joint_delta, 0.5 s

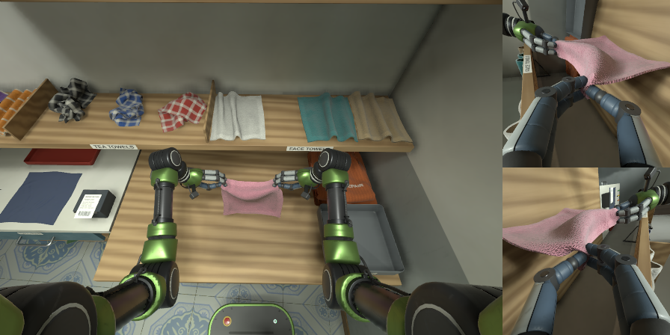R joints 5 11 93 20 -101 -80, 561 -100 260, 15 85 -50, 8 49 87, 0, tips 0 -7 145, 12 6 147, -12 6 148. L joints 5 12 92 20 -101 -81, 563 108 260, 14 -85 -50, -8 49 -87, 0, tips 0 7 143, 12 -6 146, -12 -8 147. Torso joints 806. Base. Head 0 54. Camera 107 0 1002, 58 0 -82, 0 -100 0

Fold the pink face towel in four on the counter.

R504530454499514496501t500518491i500485493m500484492 L502532451499516492500t500470480i500526485m500528485 B500500500 E500500
